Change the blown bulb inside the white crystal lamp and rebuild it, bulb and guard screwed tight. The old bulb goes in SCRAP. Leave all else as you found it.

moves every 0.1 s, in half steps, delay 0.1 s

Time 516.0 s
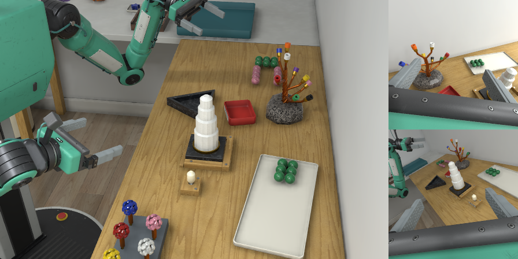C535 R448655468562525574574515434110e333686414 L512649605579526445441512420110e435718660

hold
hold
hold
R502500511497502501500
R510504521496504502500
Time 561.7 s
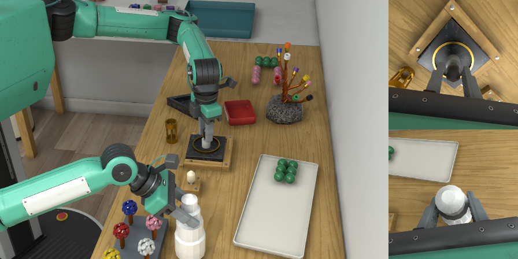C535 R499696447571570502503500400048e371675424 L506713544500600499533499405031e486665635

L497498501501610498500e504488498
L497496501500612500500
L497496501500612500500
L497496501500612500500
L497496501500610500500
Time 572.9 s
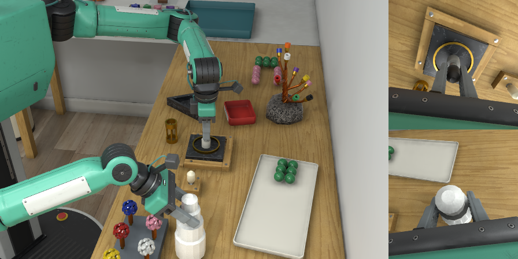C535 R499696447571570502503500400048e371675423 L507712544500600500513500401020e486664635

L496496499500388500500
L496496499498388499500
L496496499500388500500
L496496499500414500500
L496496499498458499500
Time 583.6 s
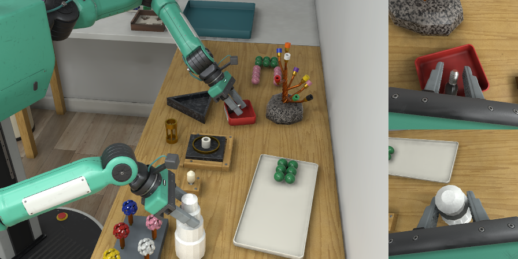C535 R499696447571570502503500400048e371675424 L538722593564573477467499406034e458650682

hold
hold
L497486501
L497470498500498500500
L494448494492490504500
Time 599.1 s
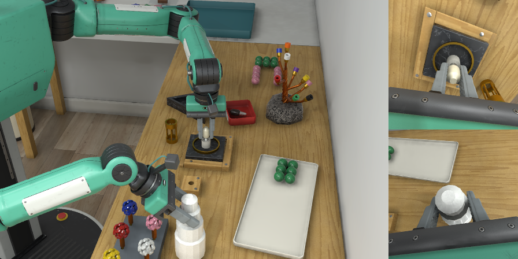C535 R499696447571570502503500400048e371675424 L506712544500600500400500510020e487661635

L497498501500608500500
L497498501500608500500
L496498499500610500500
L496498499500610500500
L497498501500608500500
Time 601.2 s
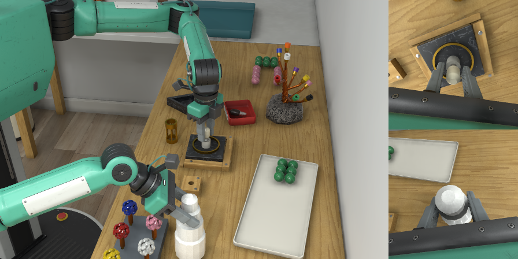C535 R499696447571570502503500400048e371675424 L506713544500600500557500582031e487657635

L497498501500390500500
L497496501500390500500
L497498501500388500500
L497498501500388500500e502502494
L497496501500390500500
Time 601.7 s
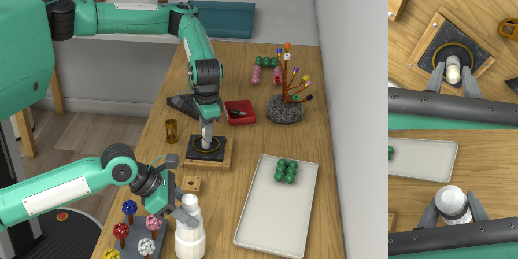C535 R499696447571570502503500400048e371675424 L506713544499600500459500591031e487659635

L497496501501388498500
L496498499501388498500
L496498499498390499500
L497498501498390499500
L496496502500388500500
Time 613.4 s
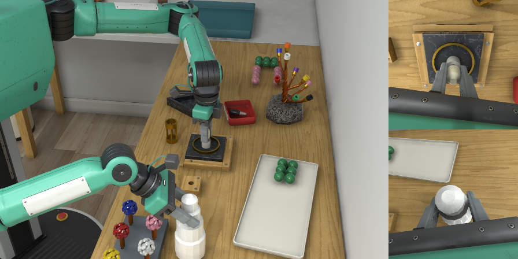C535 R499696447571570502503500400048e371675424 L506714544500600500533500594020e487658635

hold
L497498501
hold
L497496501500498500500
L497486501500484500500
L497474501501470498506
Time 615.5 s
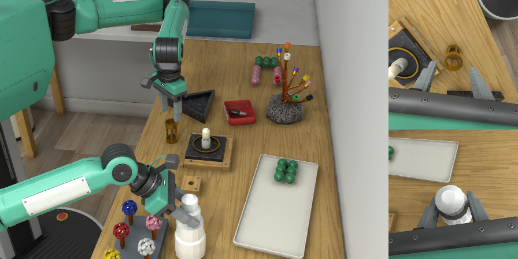C535 R499696447571570502503500400048e371675424 L480705561500600500437500578058e480654654

hold
hold
L497498501
L497502501
L497508501
L497520501500496500495
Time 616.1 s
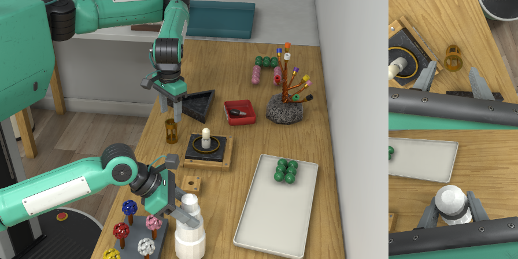C535 R499696447571570502503500400048e371675424 L480706561500600500437500577058e480654654

L497532501500494500500
L497540501500494500496
L497542501500494500500
L497536501500494500500
L496526499e502504497
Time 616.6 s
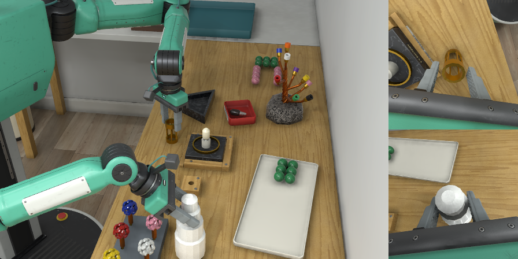C535 R499696447571570502503500400048e371675424 L480716561499600500433500574049e479658654

L497512498499498497500
L498502499
L497498501500500500500
hold
L497498501500500500478
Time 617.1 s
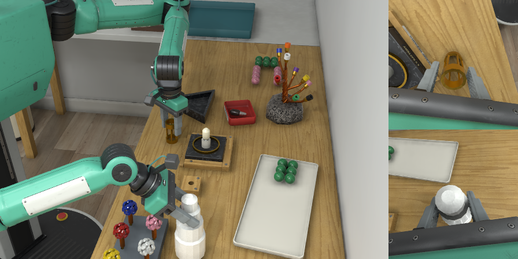C535 R499696447571570502503500400048e371675424 L480719561500600500432500573049e479658654

hold
hold
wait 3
L496486499
L496474499500498500500
L497454501500484500500
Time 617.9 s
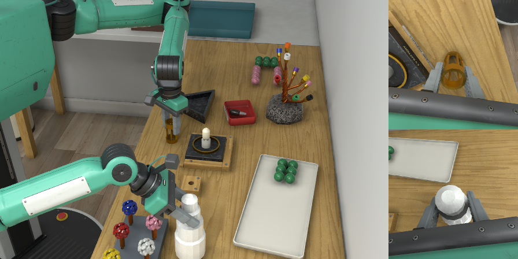C535 R499696447571570502503500400048e371675424 L480718561500600500432500573036e479658654

L497434501500468500500
L498414499500462500500
L502404497500462500500
L512410489500460500500
L528424480501460498500
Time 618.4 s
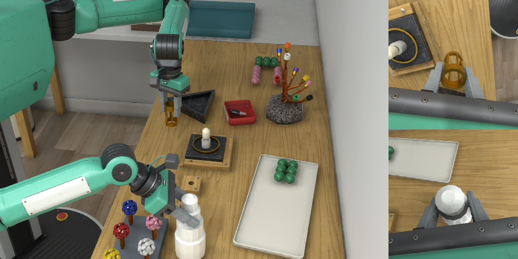C535 R499696447571570502503500400048e371675424 L480700561500600499415500552036e480653654

L547446469501462498500e522482460
L561466459500462500500
L573482452500462500500
L577494450501462498500
L565504457501460498500
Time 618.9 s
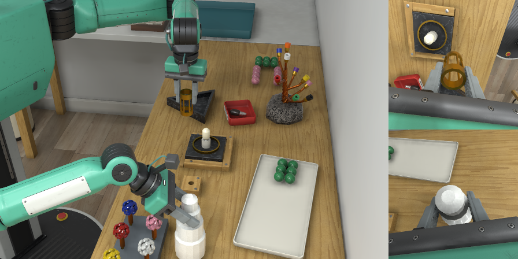C535 R499696447571570502503500400048e371675424 L494687552499600500402499518036e486649643

L548510467499460497500
L527514482499462497500
L507516493498458499500
L498512499498438499500
L497504501500416500500e501498498
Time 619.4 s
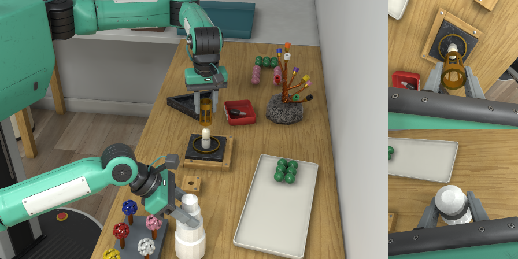C535 R499696447571570502503500400048e371675424 L506690544499600500402499480036e488651634

L497500501500404500500
L497500501501402498500
L494502501500402500500
L494502501500402500500
L497500501500402500500
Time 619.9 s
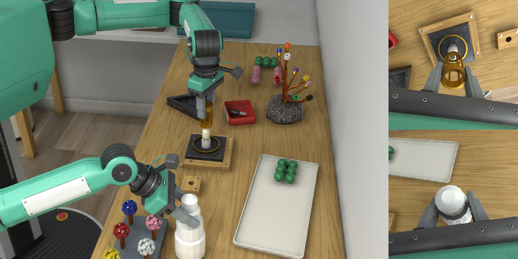C535 R499696447571570502503500400048e371675423 L506692544500600499451499413036e488651635

L497500501500404500500
L497500501500404500500
L497502501500402500500
L496502499500402500500e502500494
L496500499500404500500
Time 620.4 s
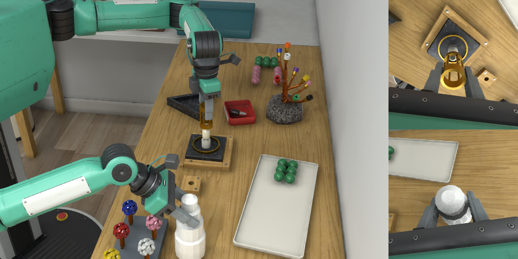C535 R499696447571570502503500400048e371675423 L506693544500600499539499408036e488653635

L497500501500402500500
L497500501502408501500
L497498501502442501500
hold
hold
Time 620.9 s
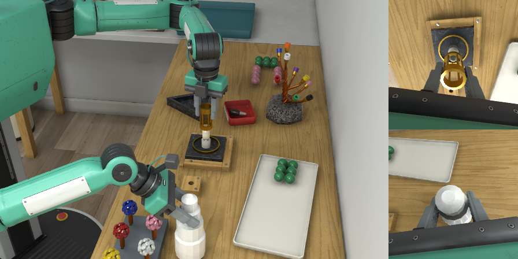C535 R499696447571570502503500400048e371675424 L506694544500600499593500463036e488653634

hold
L494506501
L496518499
L497532501
L497540501
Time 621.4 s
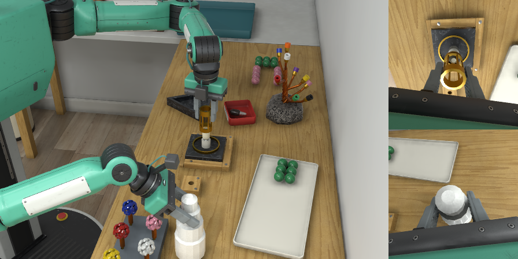C535 R499696447571570502503500400048e371675424 L506697544500600499593500464036e488654635

L497536501
L496524502499498497500
L497510501
L496500499500500500500
L496496499
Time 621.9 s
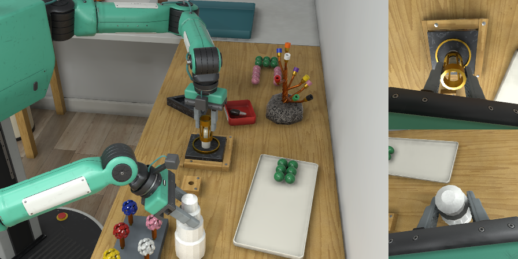C535 R499696447571570502503500400048e371675424 L506704544501600499594499465036e487657635

hold
hold
L497502501
L497510501
L497516501
L497516501
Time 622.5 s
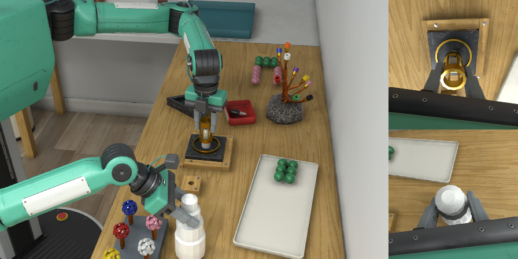C535 R499696447571570502503500400048e371675424 L506706544500600499594500465036e487658635

L497516501
L496512499498508499500
L496506499500546500500e502494497
L497500501500586500500
L497500501500606500500
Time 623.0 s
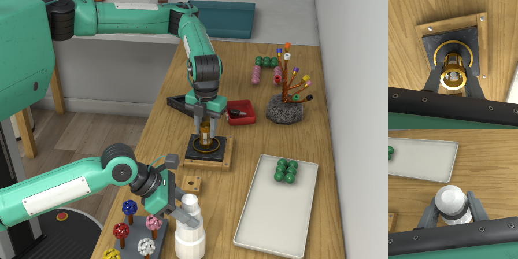C535 R499696447571570502503500400048e371675424 L506710544500600499583500444036e487659635

L497500501500608500500
L497500501500610500500
L497500501500610500500
L497500501500610500500
L497500501500610500500
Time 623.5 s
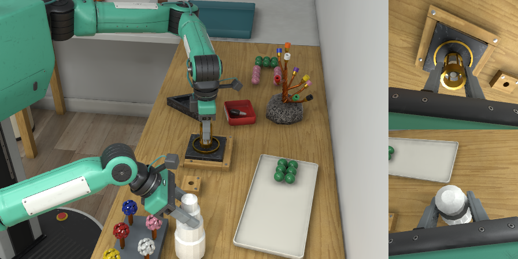C535 R499696447571570502503500400048e371675424 L506710544500600499496499400036e487658635

L497500501500610500500e502492497
L497500501500608500500
L497500501500610500500
L496500499500610500500
L496498499500608500500
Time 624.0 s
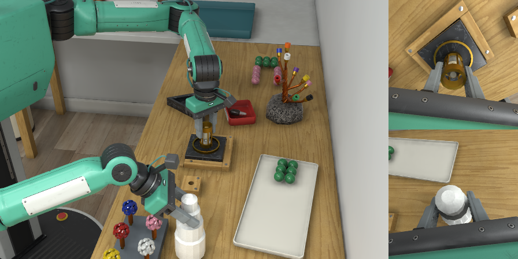C535 R499696447571570502503500400048e371675424 L506710544500600500412500452036e487656635

L496498499500608500500
L496498499500610500500
L496498499500610500500e502492497
L496498499500610500500
L496498499500610500500
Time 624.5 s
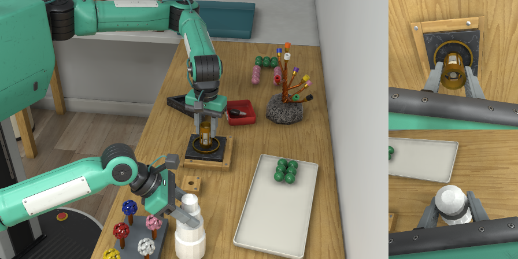C535 R499696447571570502503500400048e371675424 L506710544500600500413500549036e488655636

L496498499500610500500
L496498499500610500500
L496498499500610500500
L496498499500610500500e503496492
L496498499500608500500
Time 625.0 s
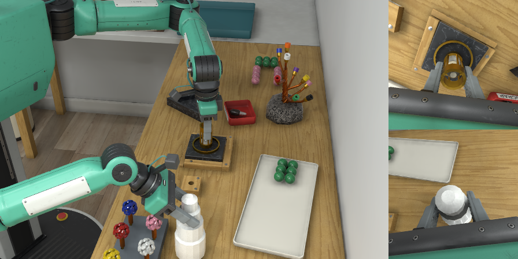C535 R499696447571570502503500400048e371675423 L507710544500600500498500600036e488654636

L496498499500608500500
L496498499500610500500
L496498499500602500500
L494498501500564500500
L496498502500524500500
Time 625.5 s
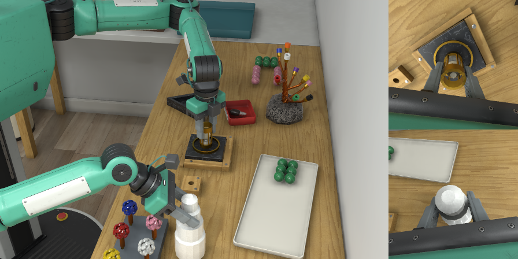C535 R499696447571570502503500400048e371675423 L506710544500600499580500560036e488653636

hold
hold
L496498502500498500510
hold
hold
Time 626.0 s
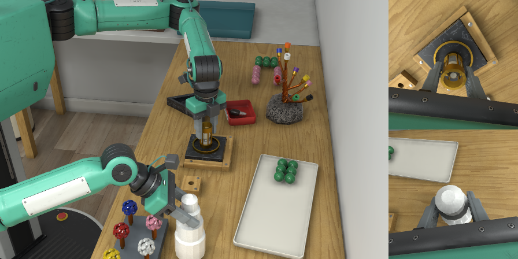C535 R499696447571570502503500400048e371675423 L506710544500600499583500556046e488653636

hold
L498498499500492500500e503496492
L497498498500454500500e503496492
L496496499500412500500
L496498502500392500500
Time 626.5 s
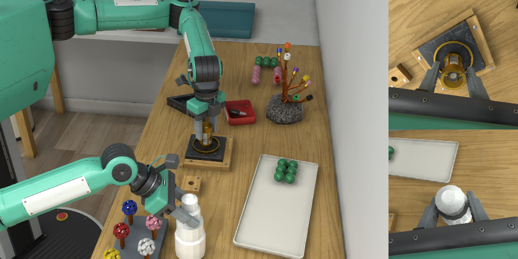C535 R499696447571570502503500400048e371675424 L506710544500600499567500574046e488653636

L497498501500388500500
L497498501500388500500
L497496501500390500500
L497496501500390500500e502502494
L496498499500388500500
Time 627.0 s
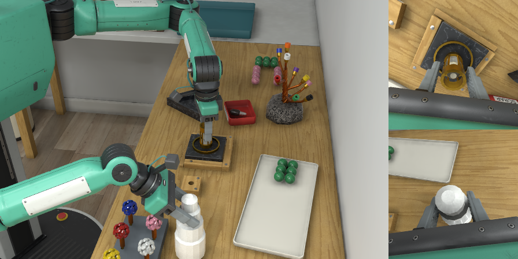C535 R499696447571570502503500400048e371675424 L506710544500600499471500596046e488655636

L496498499500388500500
L496498502500388500500
L497496501501388498500e503498492
L497496501500388500500
L496496499500390500500
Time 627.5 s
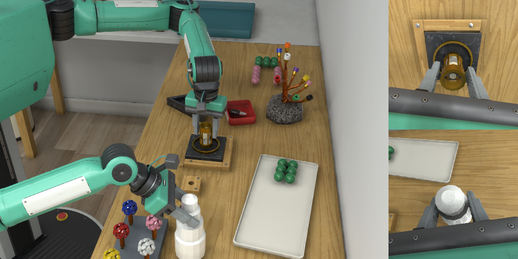C535 R499696447571570502503500400048e371675424 L506710544500600500403500522046e488655635

L496498502500390500500
L497498501500388500500
L497498501500388500500
L496498499500388500500
L496496499501388498500e502502494
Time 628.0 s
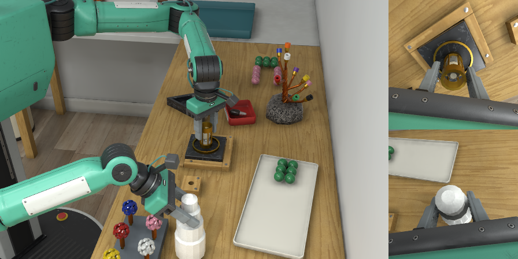C535 R499696447571570502503500400048e371675424 L506710544499600499431499427046e487657636

L497496501501390498500
L498496499500388500500
L497498501500388500500
L497498501500388500500
L497498501500388500500e502502494
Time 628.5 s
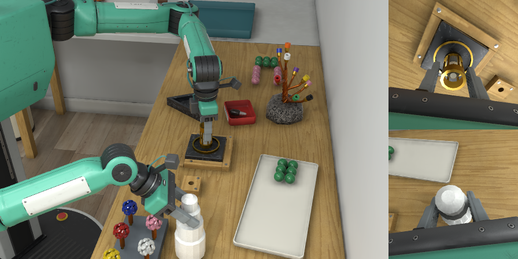C535 R499696447571570502503500400048e371675424 L506710544500600499528499404046e487658636

L497498501500392500500
L497496501500410500500
L496498499500432500500
L497498501500462500500
L497496501
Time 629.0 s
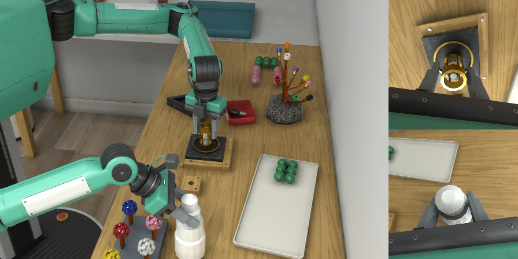C535 R499696447571570502503500400048e371675424 L506711544500600499589500455046e487659636

hold
L496496499500500500481
hold
hold
hold
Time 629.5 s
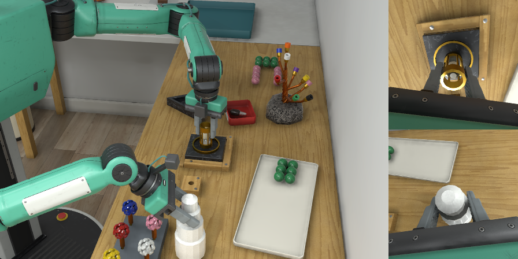C535 R499696447571570502503500400048e371675424 L506710544500600499590500457036e487659636

L497498501501508498500
L497498501501546498500
L497498501500586500500
L497498501498606499500
L497498501498610499500
